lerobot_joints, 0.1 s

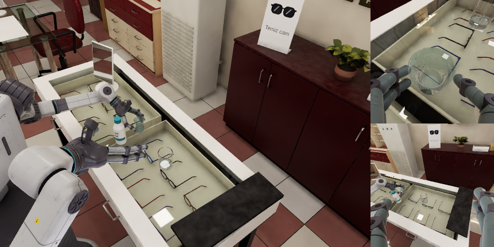R joints 84 37 -43 100 -81 69 -99, 519 -1 596, 30 84 -45, 94 -35 -3, 126, tips 0 -75 146, 12 74 147, -12 74 147. L joints -28 29 48 85 -89 61 -164, 359 643 53, 73 -19 -66, -25 -97 0, 67, tips 0 42 145, 12 -41 147, -12 -41 146. Torso joints 270. Camera 747 -497 1130, -8 74 -67, 99 13 2
{"right_j1.pos": 84.2, "right_j2.pos": 37.3, "right_j3.pos": -42.8, "right_j4.pos": 99.8, "right_j5.pos": -80.9, "right_j6.pos": 69.0, "right_j7.pos": -98.8, "right_grip.pos": 100, "right_thumb_x.pos": 0.0, "right_thumb_y.pos": -74.9, "right_thumb_z.pos": 145.6, "right_index_x.pos": 11.5, "right_index_y.pos": 73.6, "right_index_z.pos": 146.7, "right_middle_x.pos": -11.5, "right_middle_y.pos": 73.6, "right_middle_z.pos": 146.7, "left_j1.pos": -28.4, "left_j2.pos": 29.4, "left_j3.pos": 47.6, "left_j4.pos": 85.0, "left_j5.pos": -89.0, "left_j6.pos": 60.8, "left_j7.pos": -163.8, "left_grip.pos": 53, "left_thumb_x.pos": 0.0, "left_thumb_y.pos": 42.5, "left_thumb_z.pos": 145.3, "left_index_x.pos": 11.5, "left_index_y.pos": -41.0, "left_index_z.pos": 146.5, "left_middle_x.pos": -11.5, "left_middle_y.pos": -41.5, "left_middle_z.pos": 146.3, "t1.pos": 270.4}

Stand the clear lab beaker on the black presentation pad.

{"right_j1.pos": 84.2, "right_j2.pos": 37.3, "right_j3.pos": -42.7, "right_j4.pos": 99.8, "right_j5.pos": -80.9, "right_j6.pos": 68.9, "right_j7.pos": -98.8, "right_grip.pos": 100, "right_thumb_x.pos": 0.0, "right_thumb_y.pos": -74.9, "right_thumb_z.pos": 145.6, "right_index_x.pos": 11.5, "right_index_y.pos": 73.6, "right_index_z.pos": 146.8, "right_middle_x.pos": -11.5, "right_middle_y.pos": 73.6, "right_middle_z.pos": 146.8, "left_j1.pos": -32.4, "left_j2.pos": 29.3, "left_j3.pos": 51.9, "left_j4.pos": 88.1, "left_j5.pos": -87.1, "left_j6.pos": 63.3, "left_j7.pos": -162.9, "left_grip.pos": 54, "left_thumb_x.pos": 0.0, "left_thumb_y.pos": 43.1, "left_thumb_z.pos": 145.3, "left_index_x.pos": 11.5, "left_index_y.pos": -41.8, "left_index_z.pos": 146.5, "left_middle_x.pos": -11.5, "left_middle_y.pos": -41.7, "left_middle_z.pos": 146.3, "t1.pos": 270.4}
